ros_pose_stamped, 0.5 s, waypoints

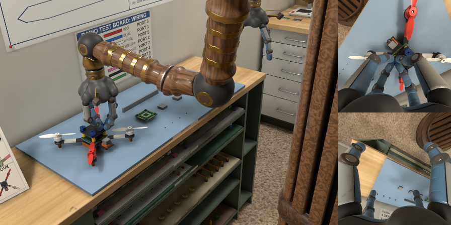R 602 -354 1061, 0 0 -100, 0 100 0, 195, tips 0 -110 179, 109 0 179, 0 109 179, -109 0 179. L 586 347 954, 0 -1 -100, -33 94 -1, 15, tips 0 17 178, 17 2 179, 1 -17 178, -18 -1 179. Base. Camera -449 736 1598, 73 -47 -49, -55 -83 -3
right_pose: {position: {x: 0.6019, y: -0.3535, z: 1.0610}, orientation: {x: 0.000, y: -1.000, z: 0.000, w: 0.001}}
right_gripper: {position: 0.1954}
right_thumb: {thumb_x: 0.0000, thumb_y: -0.1096, thumb_z: 0.1789}
right_index: {index_x: 0.1094, index_y: 0.0000, index_z: 0.1790}
right_middle: {middle_x: 0.0000, middle_y: 0.1094, middle_z: 0.1790}
right_ring: {ring_x: -0.1094, ring_y: 0.0000, ring_z: 0.1790}
left_pose: {position: {x: 0.5859, y: 0.3469, z: 0.9538}, orientation: {x: -0.168, y: 0.986, z: -0.004, w: 0.002}}
left_gripper: {position: 0.0150}
left_thumb: {thumb_x: 0.0000, thumb_y: 0.0174, thumb_z: 0.1780}
left_index: {index_x: 0.0166, index_y: 0.0016, index_z: 0.1787}
left_middle: {middle_x: 0.0008, middle_y: -0.0172, middle_z: 0.1780}
left_ring: {ring_x: -0.0179, ring_y: -0.0005, ring_z: 0.1788}
base: {forward: 0.0000, left: 0.0000, turn_left: 0.000}

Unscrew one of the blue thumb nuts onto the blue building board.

right_pose: {position: {x: 0.6020, y: -0.3535, z: 1.0608}, orientation: {x: 0.000, y: -1.000, z: 0.000, w: 0.001}}
left_pose: {position: {x: 0.5867, y: 0.3463, z: 0.9545}, orientation: {x: -0.650, y: 0.760, z: -0.002, w: 0.001}}
left_gripper: {position: 0.0002}
left_thumb: {thumb_x: 0.0000, thumb_y: 0.0106, thumb_z: 0.1742}
left_index: {index_x: 0.0047, index_y: -0.0022, index_z: 0.1727}
left_middle: {middle_x: -0.0017, middle_y: -0.0072, middle_z: 0.1731}
left_ring: {ring_x: -0.0058, ring_y: 0.0021, ring_z: 0.1724}
base: {forward: -0.0001, left: 0.0001, turn_left: 0.000}
